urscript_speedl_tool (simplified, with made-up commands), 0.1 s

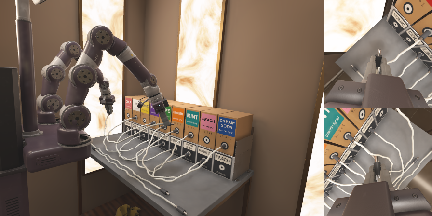R 33 225 919, 43 90 10, 4 9 -100, 16. L -363 263 1334, 6 91 41, 99 1 -16, 15. Base. Camera 488, 1 16 99, 100 -5 0

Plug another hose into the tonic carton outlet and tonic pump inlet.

right: speedl(in_tool([-0.097, -0.216, -0.018, 0.16, -0.04, -0.27]), a=5)
right: rq_move(255)
left: speedl(in_tool([0.042, 0.006, 0.058, -0.17, -0.05, 0.35]), a=5)
left: rq_move(255)
set_base([0.000, 0.000, 0.00])
